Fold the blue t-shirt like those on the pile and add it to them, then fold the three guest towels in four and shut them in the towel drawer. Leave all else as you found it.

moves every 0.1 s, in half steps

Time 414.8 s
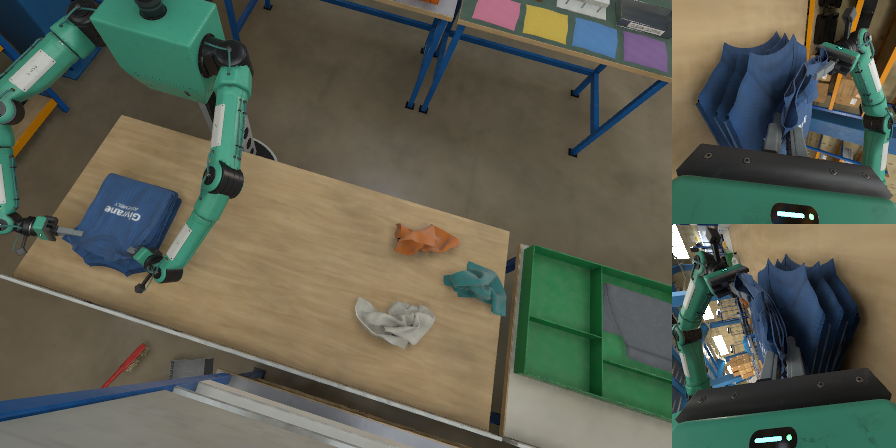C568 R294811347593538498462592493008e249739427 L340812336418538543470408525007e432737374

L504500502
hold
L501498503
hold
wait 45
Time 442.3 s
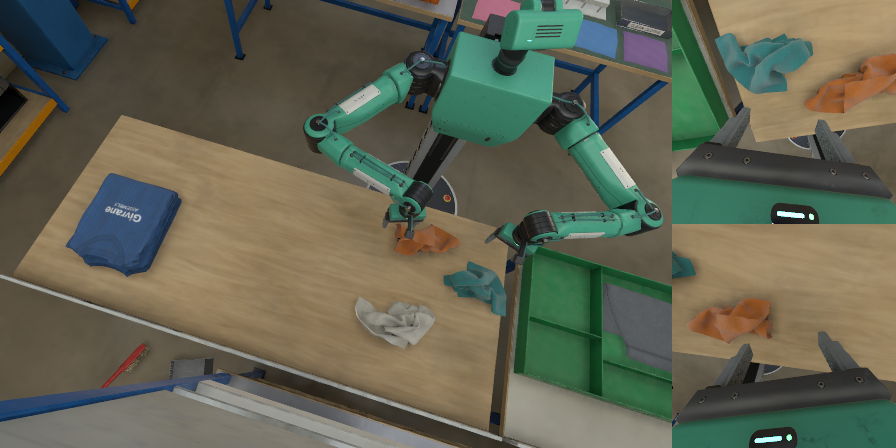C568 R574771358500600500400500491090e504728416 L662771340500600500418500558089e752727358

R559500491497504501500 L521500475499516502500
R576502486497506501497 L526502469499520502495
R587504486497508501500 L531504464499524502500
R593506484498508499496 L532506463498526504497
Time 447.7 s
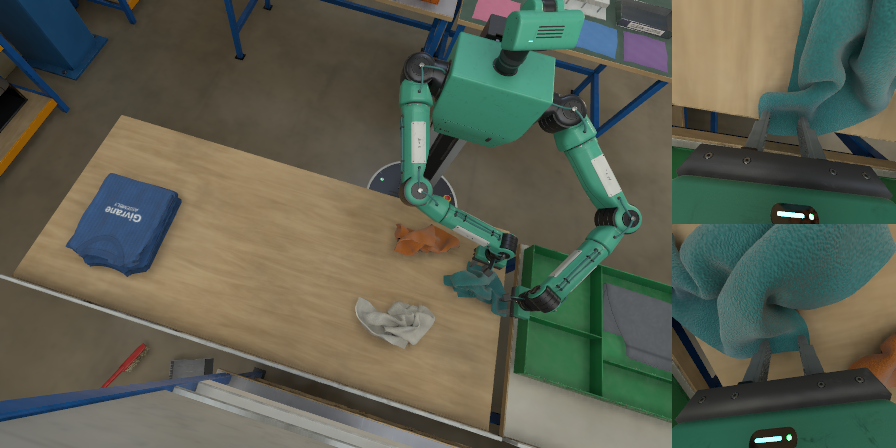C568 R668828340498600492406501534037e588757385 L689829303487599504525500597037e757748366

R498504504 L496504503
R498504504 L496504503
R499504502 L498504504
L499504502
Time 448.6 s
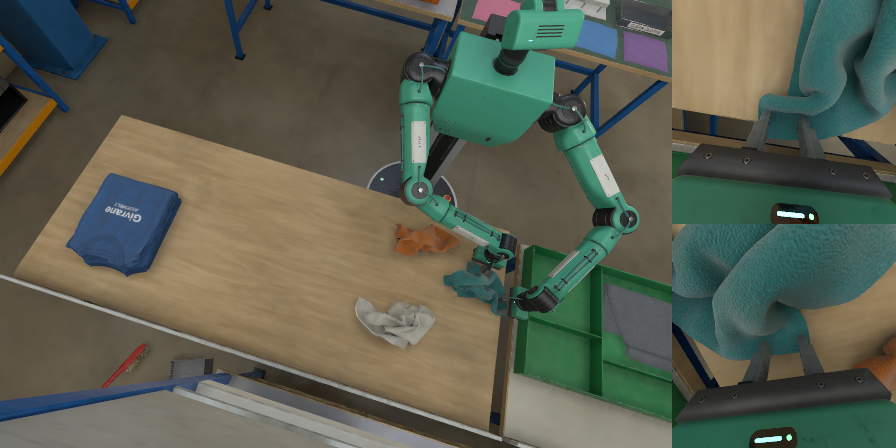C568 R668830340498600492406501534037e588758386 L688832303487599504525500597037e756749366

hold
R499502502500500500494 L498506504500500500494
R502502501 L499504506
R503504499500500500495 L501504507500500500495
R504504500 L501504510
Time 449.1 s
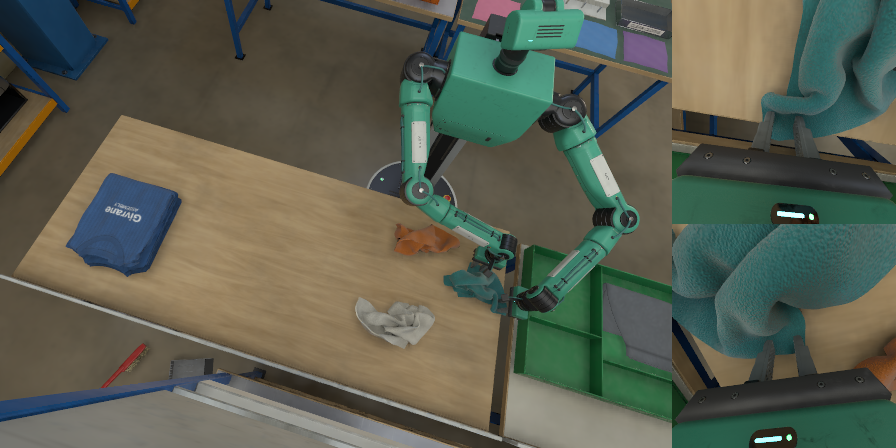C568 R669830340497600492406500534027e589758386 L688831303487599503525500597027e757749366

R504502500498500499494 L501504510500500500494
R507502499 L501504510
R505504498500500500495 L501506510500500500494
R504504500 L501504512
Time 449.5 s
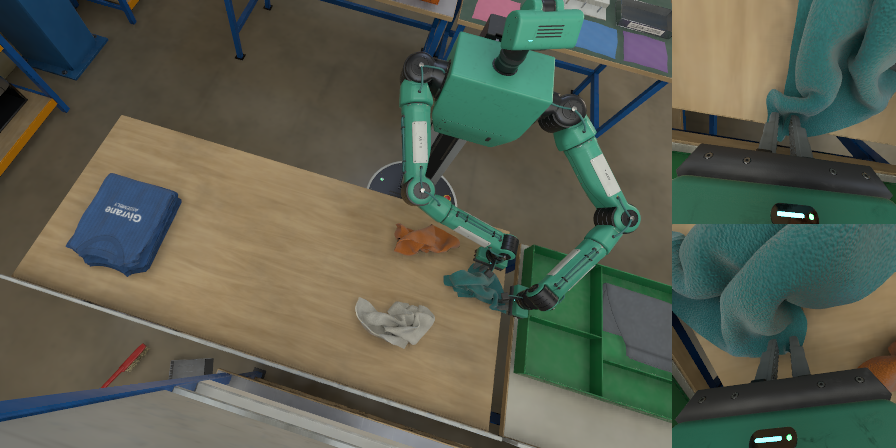C568 R670830339498600491406501534016e590758386 L688831304487599503525500597015e758749367

R506504501500500500494 L501504512500500500495
R506502501 L501506510
R506502501500500500495 L501506510502500501495
R505504498498500499495 L501506512503500499495
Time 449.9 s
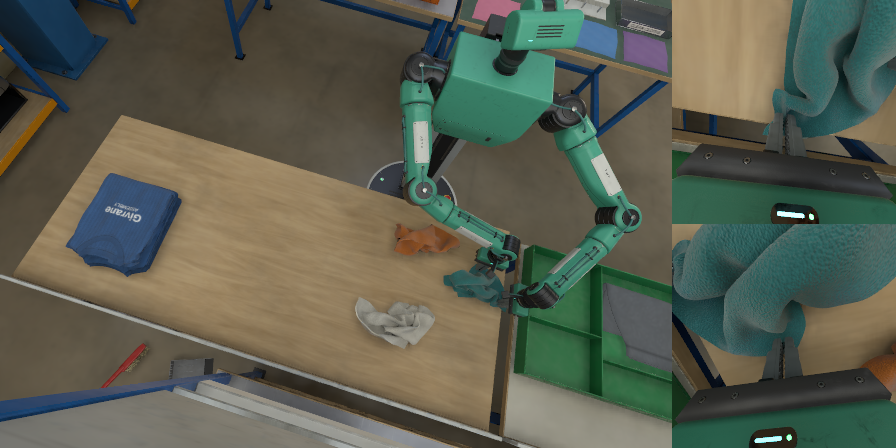C568 R671830339497600492406500534004e592758386 L689831305486599503525501597004e759749368

R504504500 L501506512
L501504510
R502504501
L500506504500500500490
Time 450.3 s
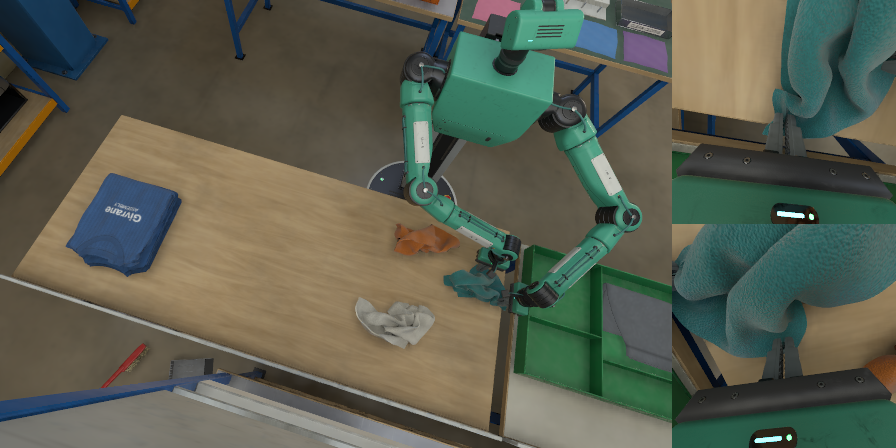C568 R672830339497600491406500534004e593758386 L689831306486599503525500597004e759749368

hold
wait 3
R501502503 L500504504
R501496503e504496502 L500498504e495496497
R501484503e504484502 L500488504e495486497
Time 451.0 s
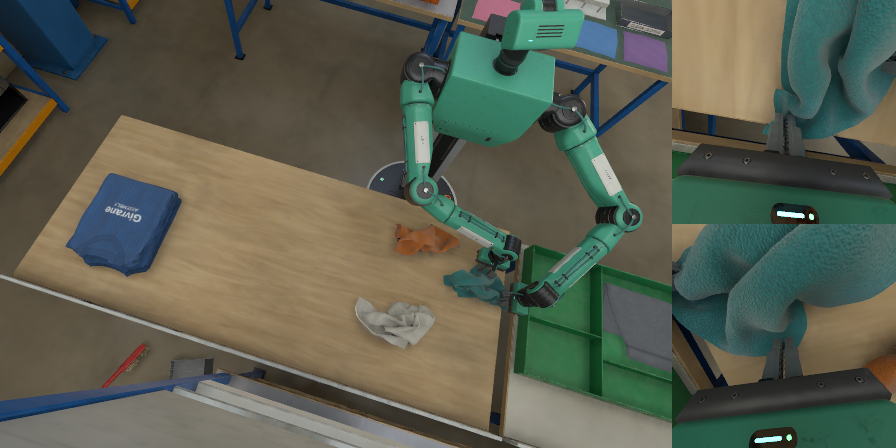C568 R672830339497600491406500534004e593758386 L689831307486599503525500597003e759749368

R499472502e504472502 L501474503e494474499
R498458504e504462502 L498458504e495464497
R498450504e504456500 L498448504e496458498
R498444504e503452499 L499442502e499454497
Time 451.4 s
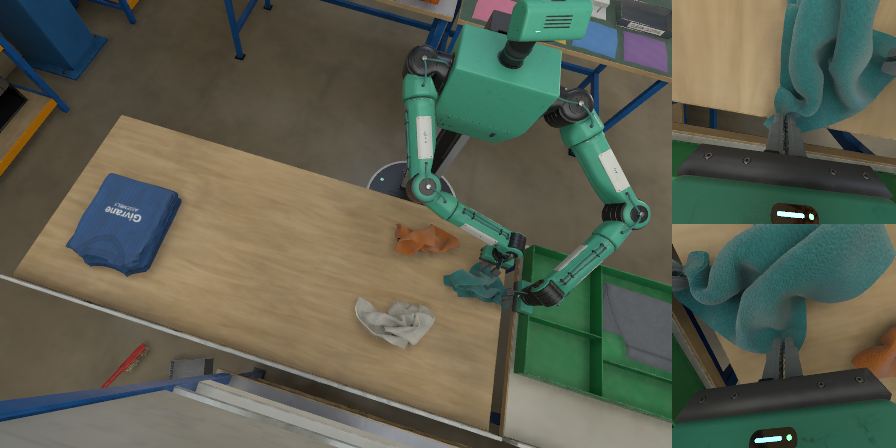C568 R672821339498600491406501534004e593750386 L689823307486599503525500597003e759741368

R499448502e504456500 L499448502e496456498
R499452502e504456500 L499452502e495458497
R498456504e504458500 L499456502e495460497
R498456504e504458500 L499454502e495460497
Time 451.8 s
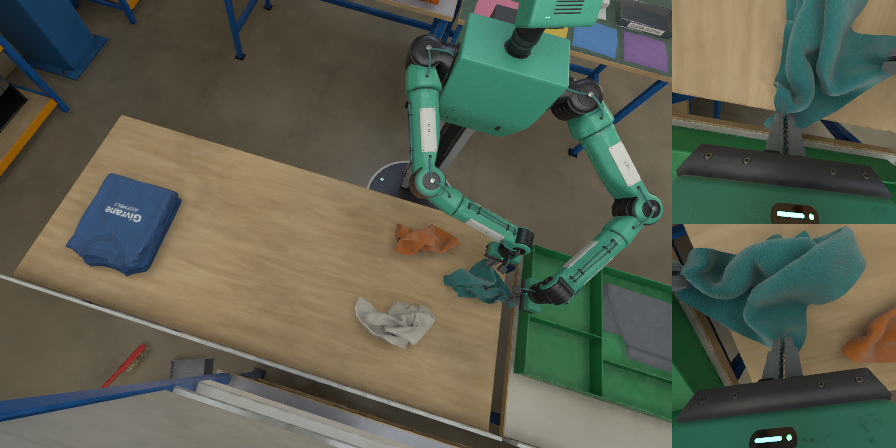C568 R672812338498600491406501534004e592740386 L689814307486599503525500597003e760731368

R499456502e506458501 L498454504e495460497
R499458502e506460501 L498458504e495462497
R498458504e504460500 L499458502e495462497
R498460504e506462501 L499460502e495464497
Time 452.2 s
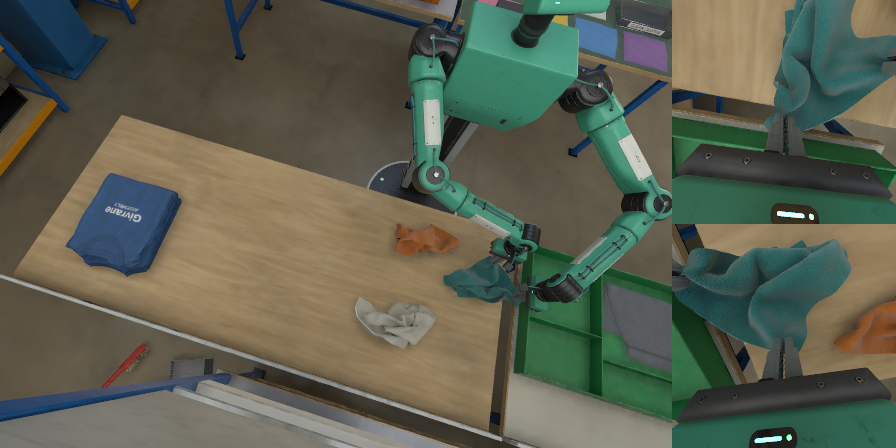C568 R672803339498600491406501534004e592731386 L689805307486599503525500597003e760722368

R499458502e506460501 L499458502e495464497
R499458502e506460501 L498458504e495464497
R498458504e506460501 L498458504e495462497
R498456504e504458500 L498456504e495460497
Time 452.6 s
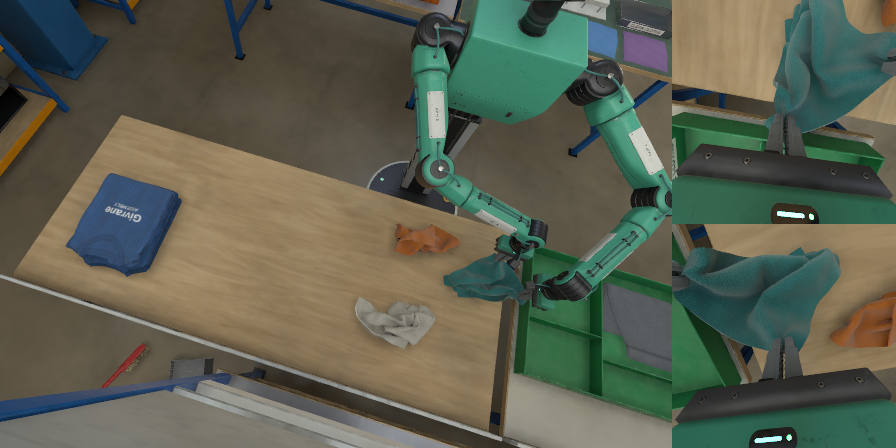C568 R672793338498600491406501534004e592722386 L689795307486599503525500597003e760713368

R498456504e504460500 L499456502e495462497
R498458504e506462501 L499458502e495464497
R498460504e506462501 L498458504e495462497
R499464502e508462502 L498462504e493464496
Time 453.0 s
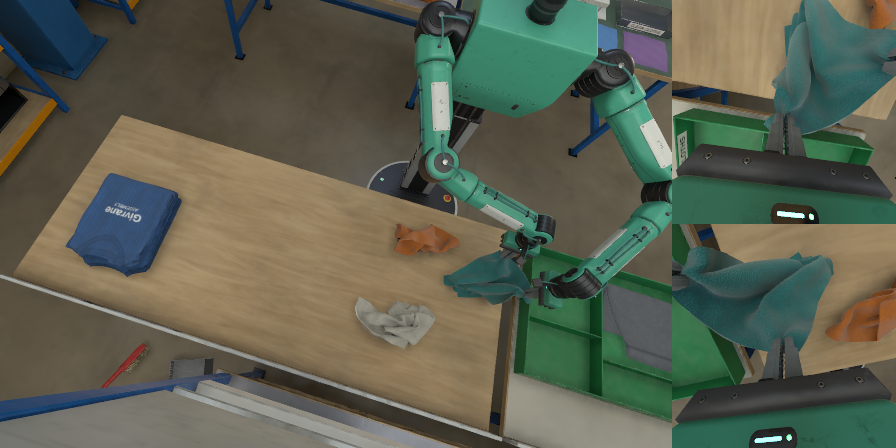C568 R672784339498600491406501534004e592713386 L689786307486599503525500597003e760704368

R499472502e510466503 L499472502e492470498
R498484504e508480502 L499484502e492482498
R498494504
hold
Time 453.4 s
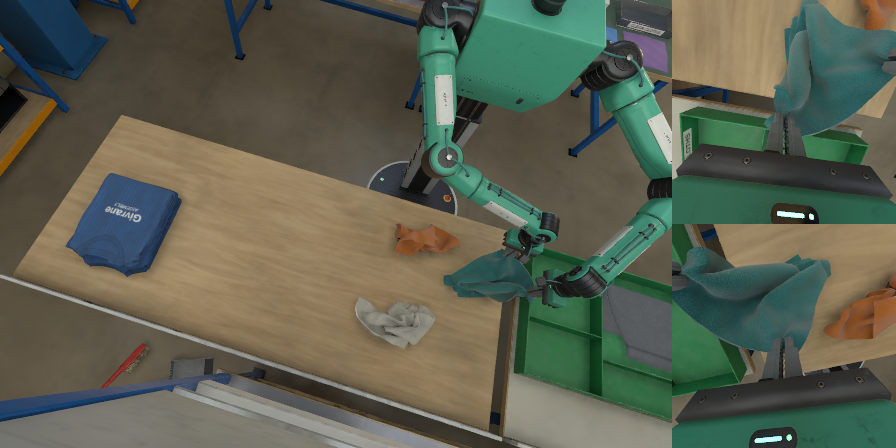C568 R672781339497600491406501534004e593708386 L689783307486599503525500597003e759700368

hold
hold
hold
hold
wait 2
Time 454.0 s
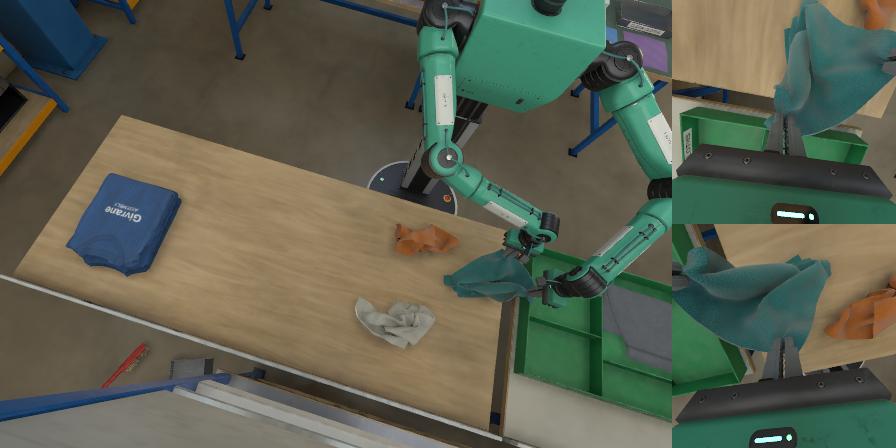C568 R672781339498600491406501534004e593708386 L689783307486599503525500597003e759700368

R493482510501500498500 L501480503500496500500
R486464517 L503462504502492501500
R480446524499498497500 L503442506502486501500
R478434529497498496500 L503430511504480500500
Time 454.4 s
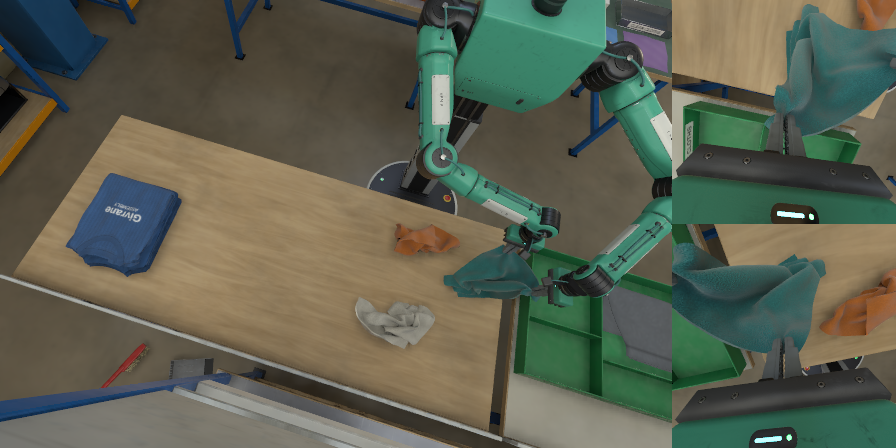C568 R670774341499600491406502533004e587707385 L690776307486599503519499598003e762697369

R475426530499500497500 L505422512504474500500
R476424528502500496500e460470490 L504418514505472498500
R478428524503498499500e467466489 L503422520504470497500
R479432523e475468491 L501428523504468497500
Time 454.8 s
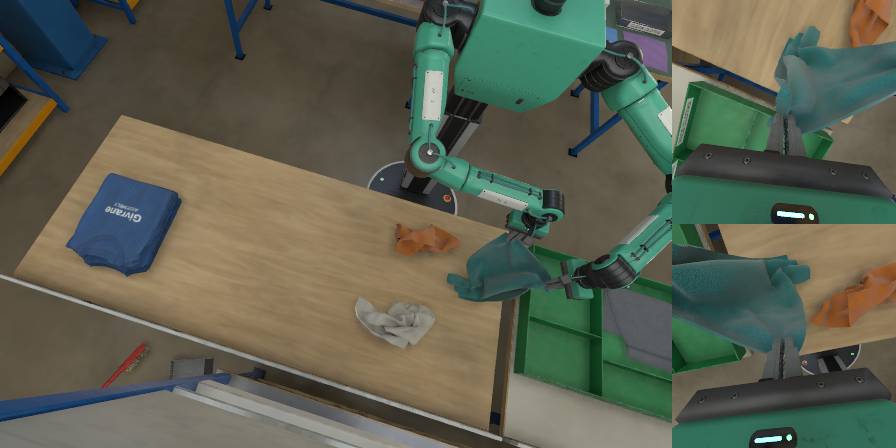C568 R665758346501600491406504532004e577700382 L691759309486599503498497600003e766691370

R481434522504498500500 L503432529505466496500
R483436518504498500500 L503434533505466496500
R482440517504498502500 L502436538505468496500
R482438517504498502500 L501434537504468497500
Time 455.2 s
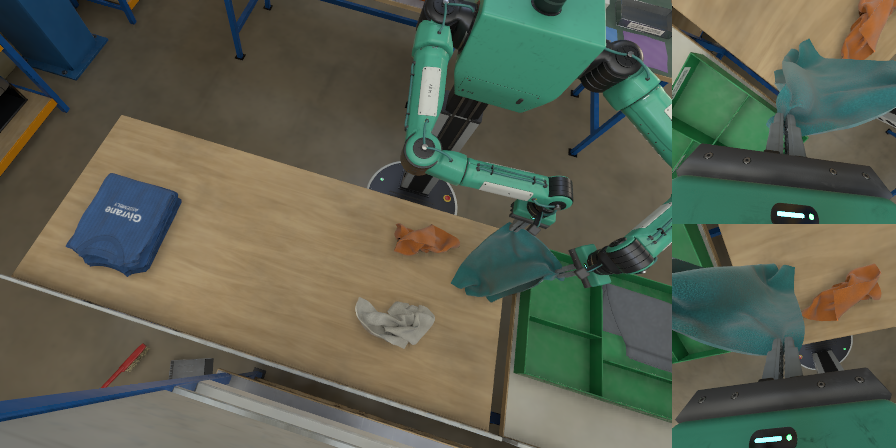C568 R661745350501600493405503531004e572695381 L692745315488599503474494596003e771686373

R482436517504498500500 L501434537505466496500e512472504
R481434515 L501434537505466496500
R478430515502498501500e485462494 L499428536504468497500
R478424515504496502500e485458494 L498424538504468497500
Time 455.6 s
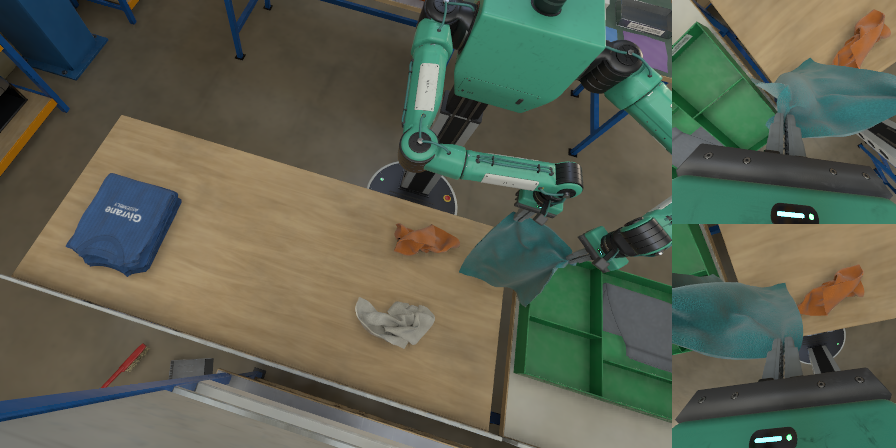C568 R657730353501600495405502530004e568688380 L692730323490599502450493586003e774680375

R478420515e485452494 L496418537503468495500
R478416515504498500500e481430494 L494414536503468495500
R477412513e480420496 L493410535502468496500
R475412512502498501500e480414498 L492412536502468496500
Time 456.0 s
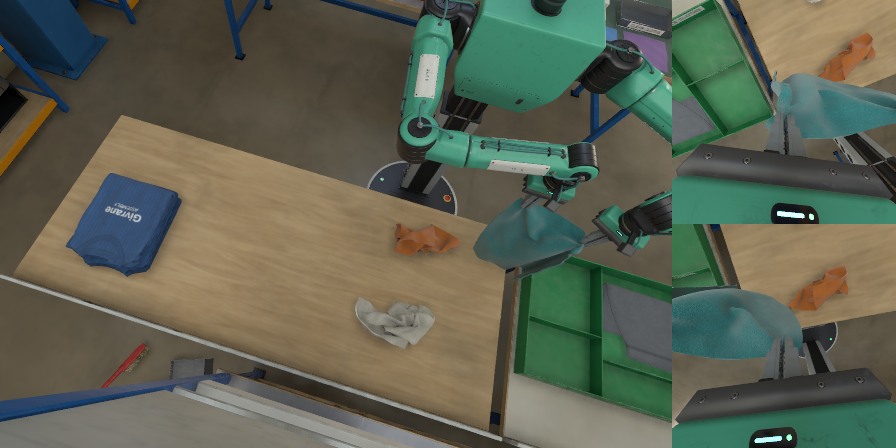C568 R652712355501600497404502528004e564674379 L691712330492600501431494572003e775674375

R475414513504496502500 L489414537502468496500
R472416514504496500500e479410509 L485416540500468496500
R468428517e473424513 L483430541503468495500
R461434518503498499500e468436517 L478438540503468495500e482464483
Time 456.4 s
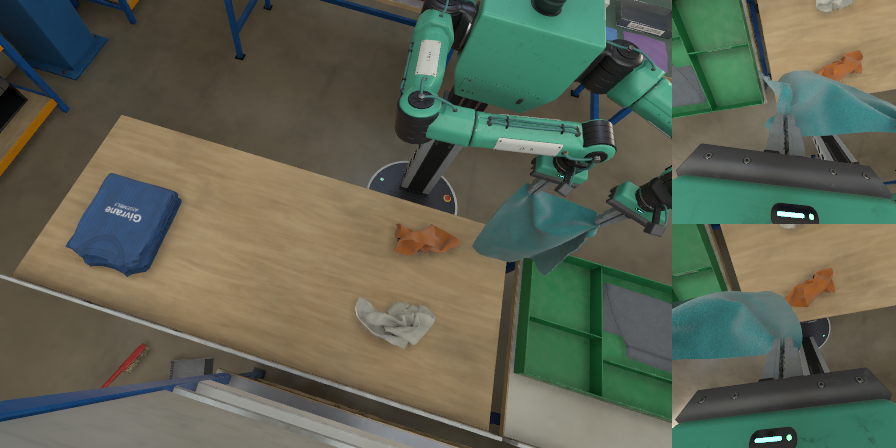C568 R647697357500600499403500526004e558656381 L689697336495600500417496556003e772667372

R449450523e456444522 L467448544502472496500e479456484
R436460527e445462527 L455458549499478497500e475452479
R424466532e435484528 L440466552499484497500e463450476
R417472535e428496532 L427472551501488498500e447456467
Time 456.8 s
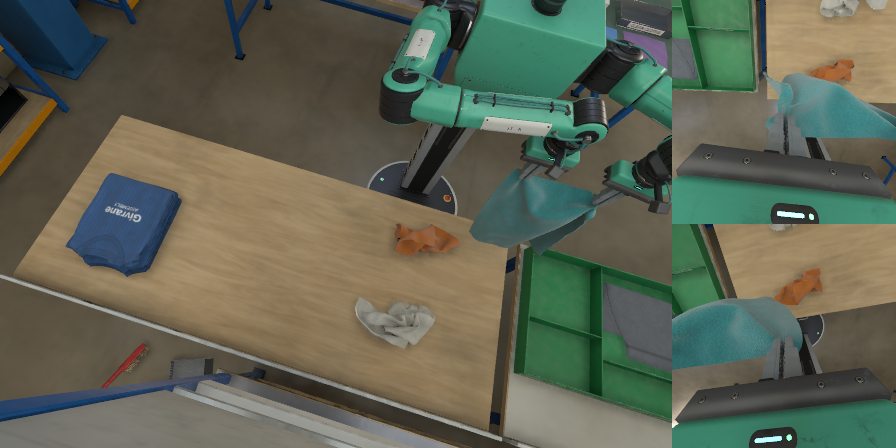C568 R634686363501600500403501525004e546648387 L680686347498600500407498538003e767657368

R413478535502500501500e425480541 L421478550501488498500
R414482533e423468549 L420482548501490498500e433462464
R414484533e424482552 L418486547500492500500e430452469
R416488534e427502551 L419488545498492499500e428458470
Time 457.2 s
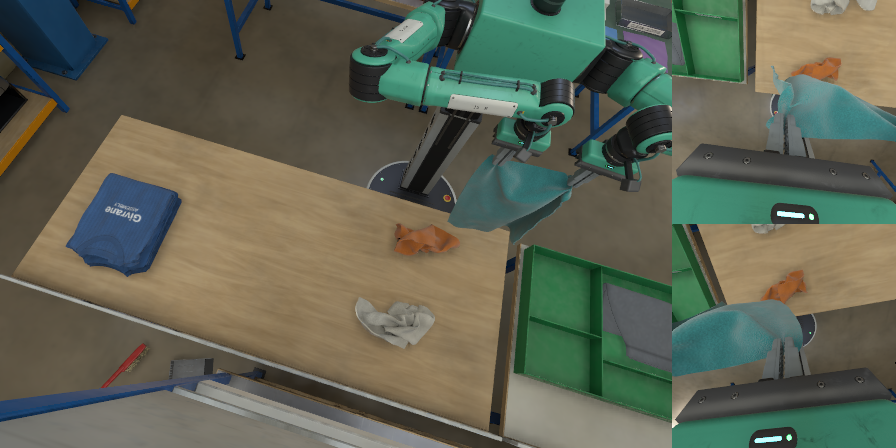C568 R617682369500600500403500525004e529643397 L664682355499600501405499532003e753647360

R420490534 L423490542498492499500e423470470
R427492529 L428494536500494500500e427478474
R440496522 L442496528500496500500
R459498517 L459498521500496500500
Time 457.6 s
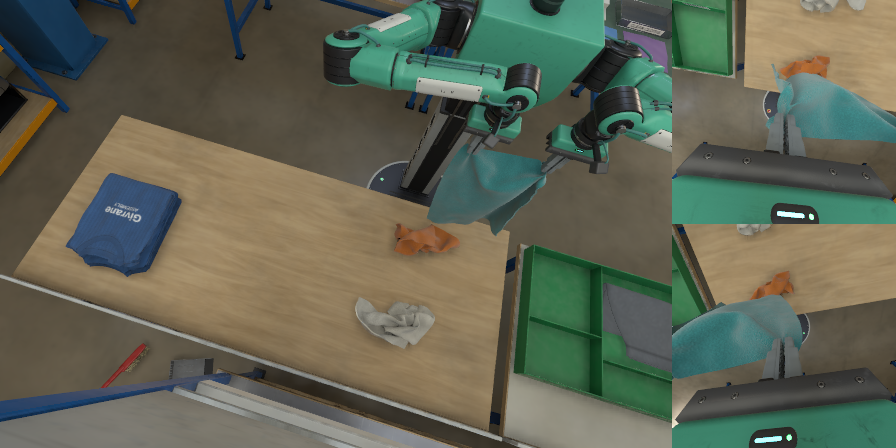C568 R601681375500600500403500525004e515645407 L648681363500600500404500527003e737641355

R481498510 L482498513
hold
hold
hold
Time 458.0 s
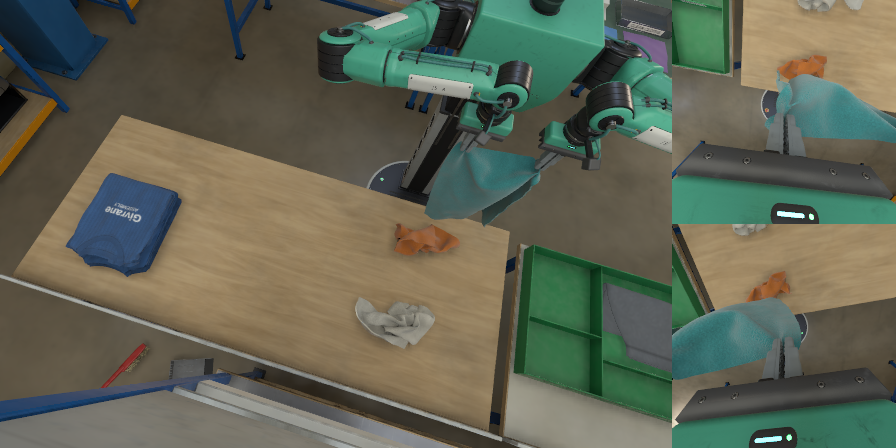C568 R596681376500600501403500525004e513645409 L644681365500600500403500526003e735640354

L501500503500498500500
hold
R498498504 L498498504
R498498504
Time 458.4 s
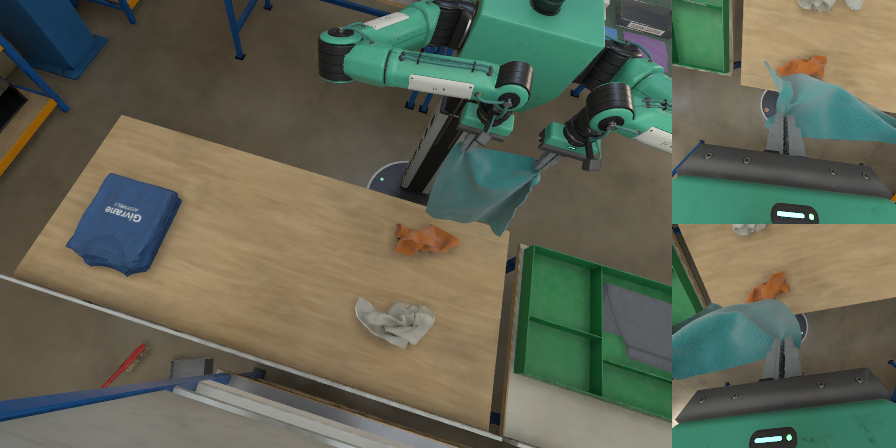C568 R596681376500600501403500525004e513645409 L644681365500600500403500525003e735641354

R500498504
hold
hold
hold
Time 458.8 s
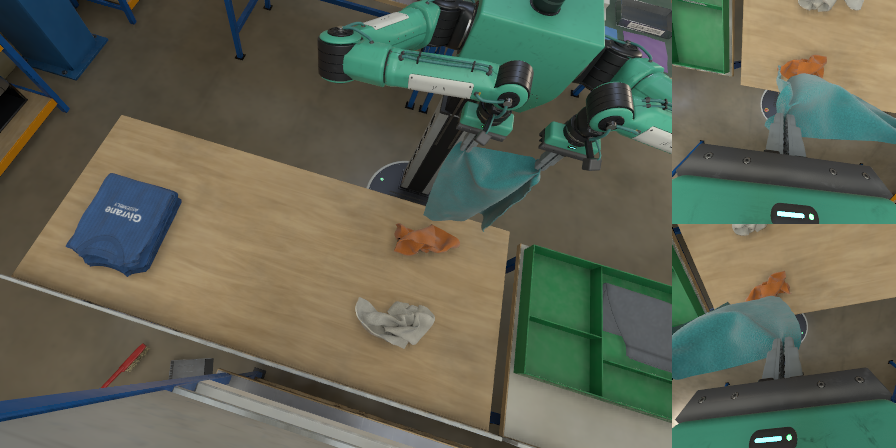C568 R596681377500600501403500525004e513645409 L644681365500600500403500525003e735641354

hold
hold
hold
hold
